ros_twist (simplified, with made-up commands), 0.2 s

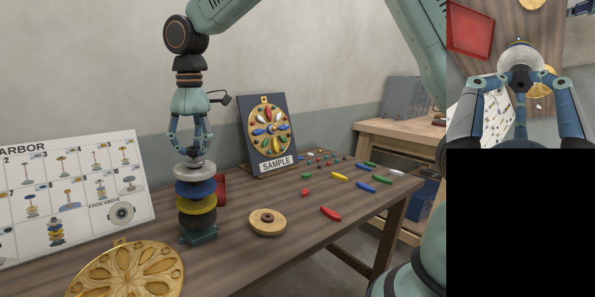R 418 237 261, 0 0 -100, -77 63 0, 31, tips 0 -23 145, 20 12 146, -20 12 145. Base. Camera -69 425 440, 82 -46 -33, -49 -87 -1

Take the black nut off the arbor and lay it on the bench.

twist: {linear: {x: 0.002, y: 0.000, z: 0.003}, angular: {x: 0.01, y: 0.01, z: 2.05}}
gripper: {position: 0.016}
thumb: {thumb_x: 0.000, thumb_y: 0.000, thumb_z: 0.000}
index: {index_x: 0.005, index_y: -0.005, index_z: -0.001}
middle: {middle_x: 0.003, middle_y: 0.005, middle_z: -0.001}
cmd_vel: {linear: {x: 0.000, y: 0.000}, angular: {z: 0.00}}
